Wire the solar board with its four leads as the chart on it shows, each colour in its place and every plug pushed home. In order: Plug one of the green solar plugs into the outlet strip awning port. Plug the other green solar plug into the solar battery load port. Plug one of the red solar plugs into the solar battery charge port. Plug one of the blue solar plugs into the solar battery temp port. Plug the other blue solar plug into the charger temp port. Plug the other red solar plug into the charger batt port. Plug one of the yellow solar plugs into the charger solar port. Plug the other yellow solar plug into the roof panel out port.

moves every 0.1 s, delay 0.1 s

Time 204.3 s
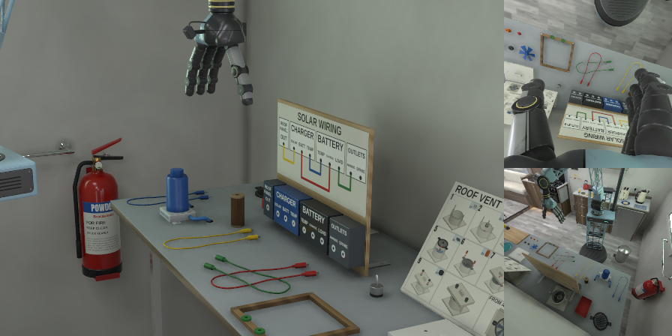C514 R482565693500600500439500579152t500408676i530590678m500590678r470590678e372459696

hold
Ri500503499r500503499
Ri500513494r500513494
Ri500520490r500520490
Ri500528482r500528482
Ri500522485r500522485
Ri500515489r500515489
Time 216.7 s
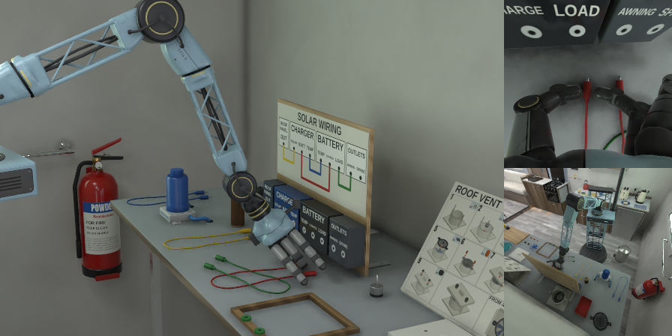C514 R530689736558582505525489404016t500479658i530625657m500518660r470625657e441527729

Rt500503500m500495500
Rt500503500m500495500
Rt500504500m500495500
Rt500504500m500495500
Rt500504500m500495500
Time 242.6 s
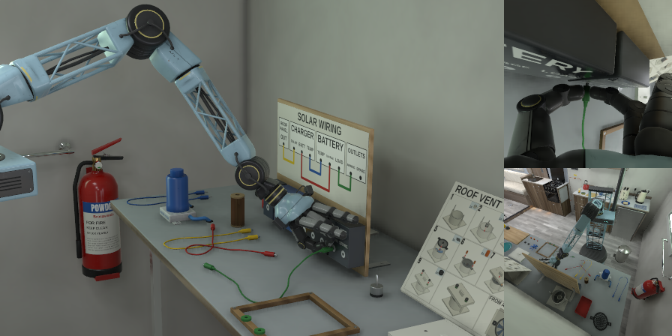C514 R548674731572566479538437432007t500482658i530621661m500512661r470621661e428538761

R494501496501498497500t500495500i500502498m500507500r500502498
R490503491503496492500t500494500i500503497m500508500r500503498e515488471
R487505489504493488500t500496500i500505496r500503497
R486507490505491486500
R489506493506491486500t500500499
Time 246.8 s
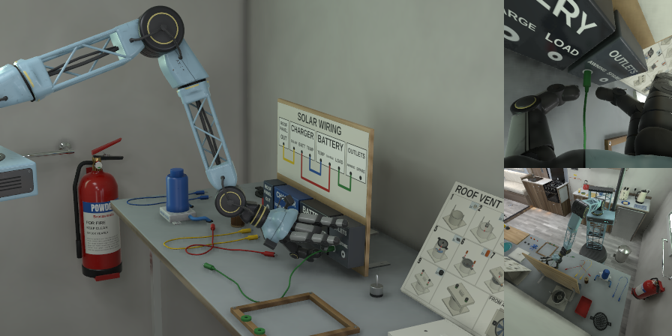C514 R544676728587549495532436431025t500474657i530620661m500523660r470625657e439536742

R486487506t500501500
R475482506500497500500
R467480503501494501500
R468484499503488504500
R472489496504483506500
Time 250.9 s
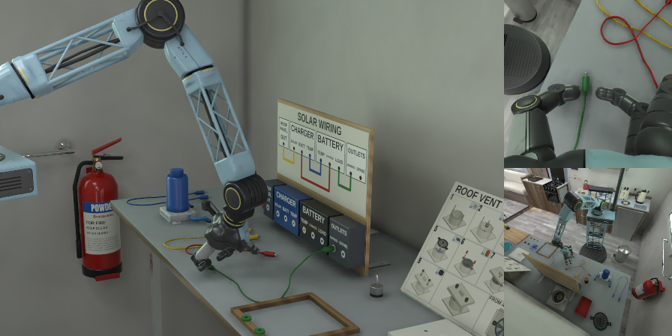C514 R471686733468581548572489568024t500475657i530625657m500523660r470625657e443528724

R496508504e502505502
R497506503e502505501
R498504502e501503501
Re500501500
hold
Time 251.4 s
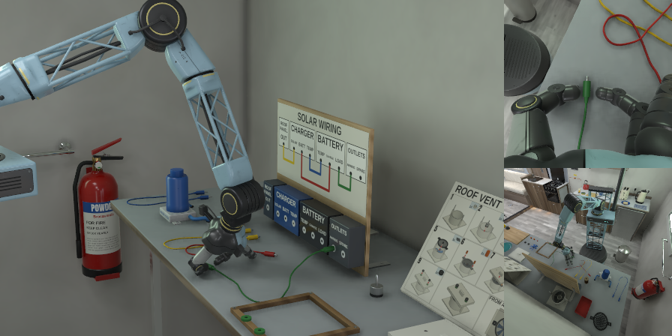C514 R470689734467581548572489568024t500475657i530625657m500523660r470625657e444530725

Rt500500501
hold
Rt500502500m500498500
R499499501t500505500m500495500
R499499502
Rm500495500
Rt500503500m500495500
Rt500503500m500495500
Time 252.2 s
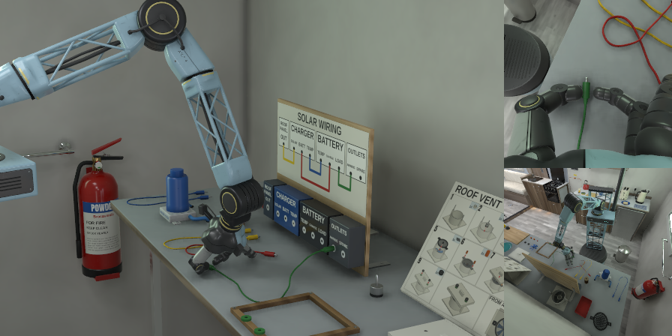C514 R470688735468581548572489568014t500480658i530625657m500517660r470625657e444530725

Rt500503500m500495500
Rt500504500m500495500
Rt500504500m500495500
Rt500500499m500499500
Rt500502498i500498501m500495497r500498502
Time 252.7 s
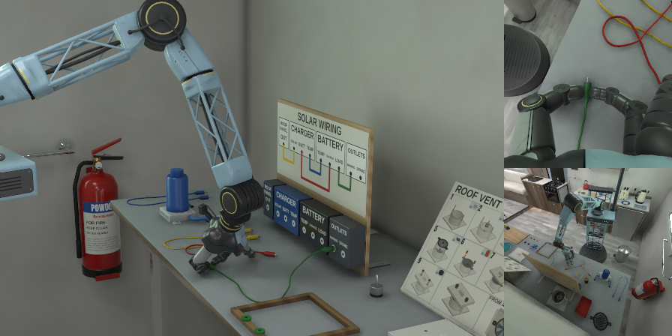C514 R470688735468581548572489568006t500483659i530625657m500513661r470625657e444530725

Rt500505496i500495504m500490493r500494505
Rt500508495i500492507m500486491r500493506
Ri500492506r500492506
Rt500510495i500492506m500485492r500492506
Ri500492506r500492506
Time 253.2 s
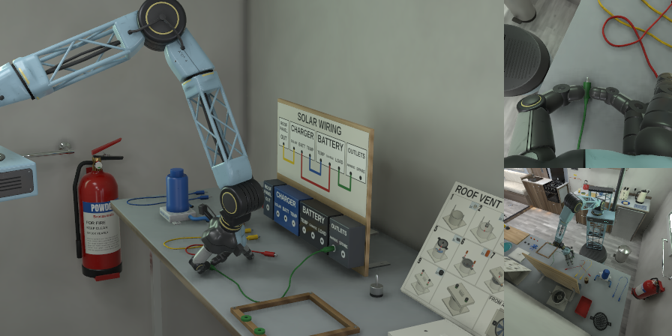C514 R470688735467581548572489568006t500483658i530616664m500512660r470617663e444530725

Ri500492505r500492505
Ri500508493m500485491r500508493
Ri500508494r500508493
Ri500509494
Ri500507494r500506495
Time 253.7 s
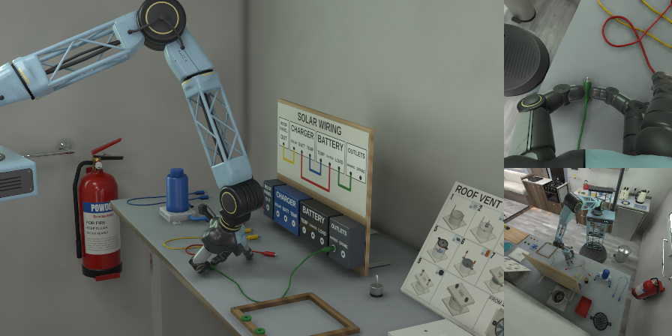C514 R470688735468581548572488568006t500483658i530618662m500512660r470620660e444529725

Ri500507494r500502498
Ri500505496
Ri500505496
hold
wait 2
R501491500500501501500
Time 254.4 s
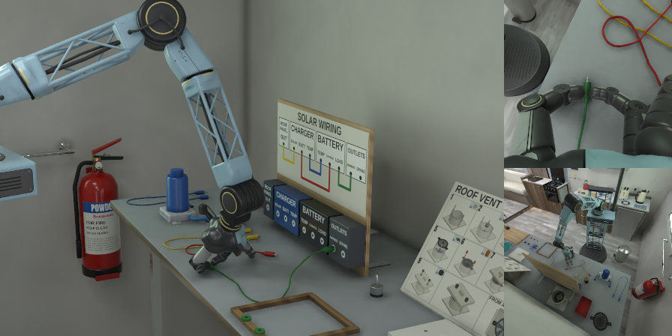C514 R470688735468581548572489568006t500483658i530626656m500512660r470623658e444530725

R503482500502503501500
R509475500506507502500
R515475499511513503500
R522478498516518504500
R526482497519522503500
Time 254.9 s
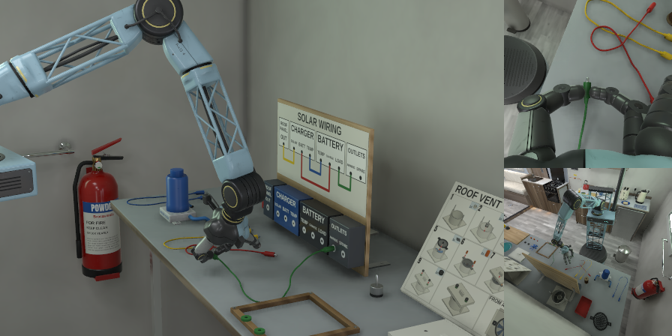C514 R475678735472575560581485557006t500483658i530626655m500512660r470623658e444525716

R528485498520524501500
R529487499518526498500
R530490500515528495500e505501458
R531491500511529492500
R530493501506530491500
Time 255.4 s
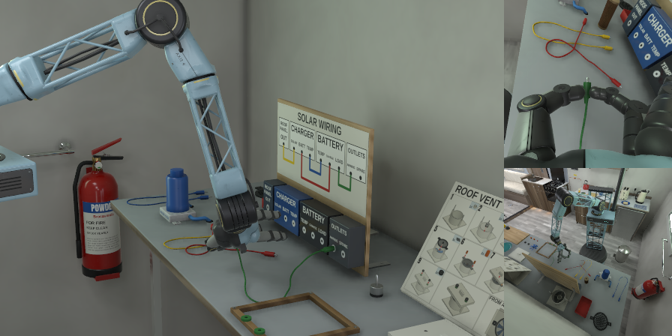C514 R490671736506554584596473511006t500483658i530626655m500512660r470623658e448526695

R528494502502530491500e496491484
R525496503499528493500e495489492
R524496502497526494500
R522497502495525495500
R520499504494524496500
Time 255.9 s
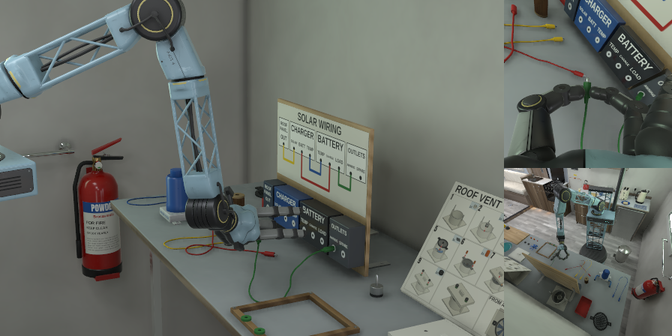C514 R505668736550549571586461466006t500483658i530626655m500512660r470623658e446521694

R519500504492524497500
R519500504491524499500
R518501505490523500500
R517501504490522501500
R517502504490522502500
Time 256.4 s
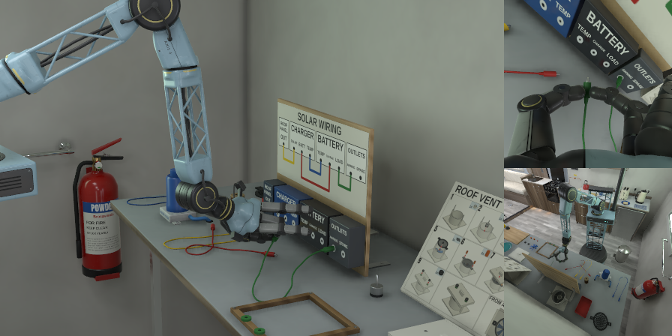C514 R516669737574555539566452442006t500483658i530626655m500512660r470623658e441517713

R517502504490522504500
R516503505490521505500
R516503505491520504500
R515504505492519504500e475512566
R515504506492518505500e473517567
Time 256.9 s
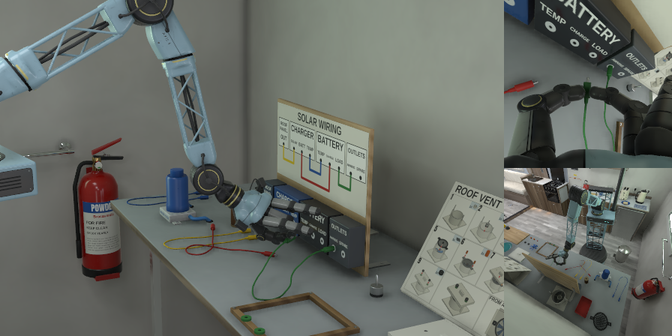C514 R524671738577563503547447430006t500483658i530626655m500512660r470623658e432518740

R515504507493516505500e474522563
R514504507495512503500e478524553
R511505505496508502500e483523541
R508504505e489518527
R506504504e494512516
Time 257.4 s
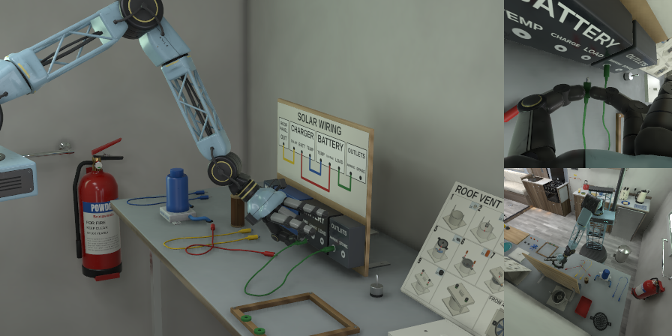C514 R531673740572567482535443426006t500483658i530626655m500512660r470623658e423527761

hold
hold
R500500500
hold
hold
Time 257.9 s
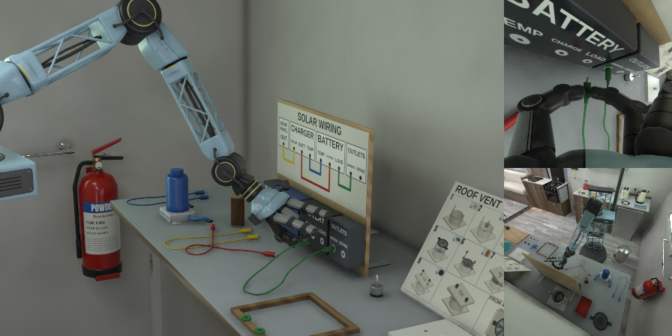C514 R532674741572567482535442426006t500483658i530626655m500512660r470623658e422529763

R502501501499501502500
R505501502498501504500
R509501504498501504500
R511500504498501504500
R511500505
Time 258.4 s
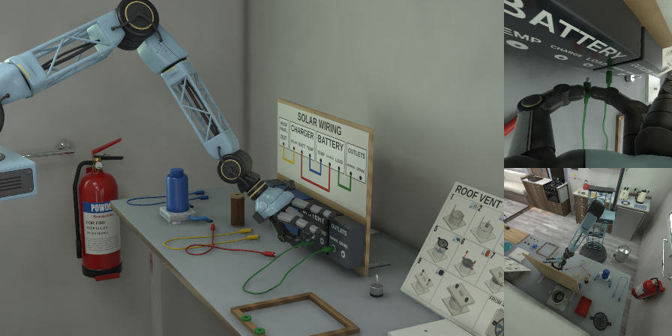C514 R536675742568570479537443427006t500483658i530626655m500512660r470623658e419534769

R510499506
R508500504
R507500503
R506499503
R506500503
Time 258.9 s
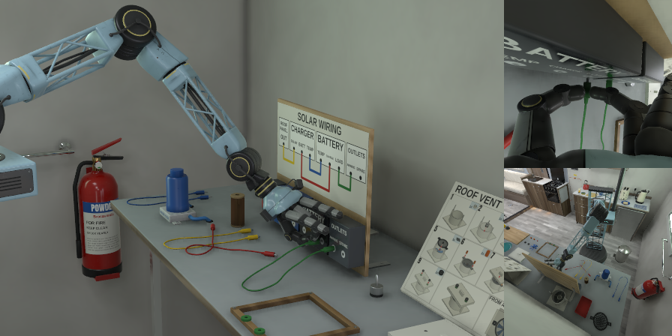C514 R540675744567571478537442427006t500483658i530626655m500512660r470623658e417540774

R507500503
R507499503500500500500
R506499503
hold
hold
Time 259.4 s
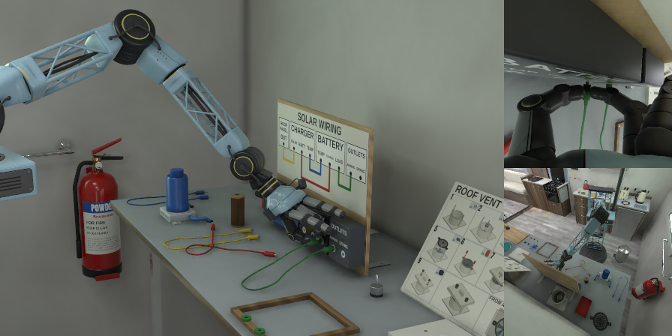C514 R541675745567571478537443427006t500483659i530626655m500512660r470623658e416542776

hold
hold
hold
hold
hold
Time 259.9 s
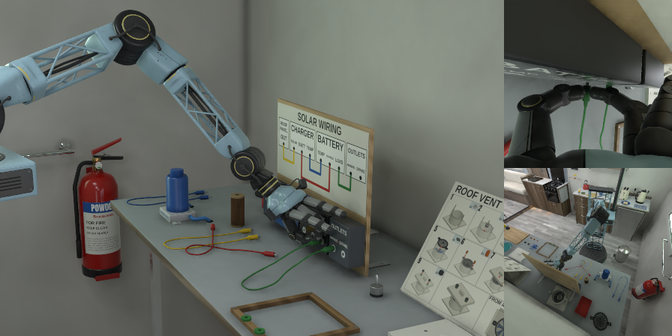C514 R542675745567571478537443427006t500483659i530626655m500512660r470623658e417543776

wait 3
Rt500506497m500492496r500499501
R500500500t500501500m500499500r500500501
Rt500499500m500501500r500501500
R500500499r500500499
R497501497500499499500t500498500m500502500r500502498
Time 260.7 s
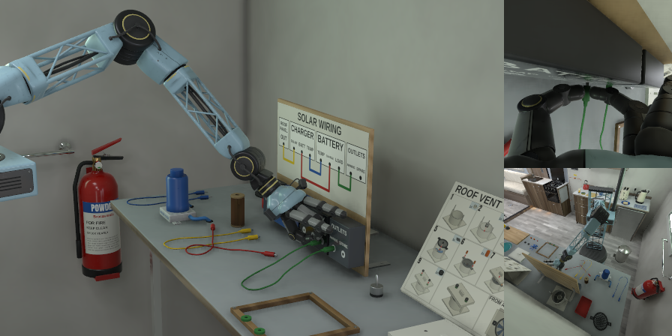C514 R542675745567571478537443427007t500482659i530626655m500512660r470624658e417542776

R494502495500498496500t500497500m500504500
R491503492501496493500t500495499i500499501m500507500r500503497
R490503493502494489500t500495499m500507500r500505496e526477458
R489503493503492487500r500504497e522489467
R489506494503490485500i500499501m500503500r500503497e520502475
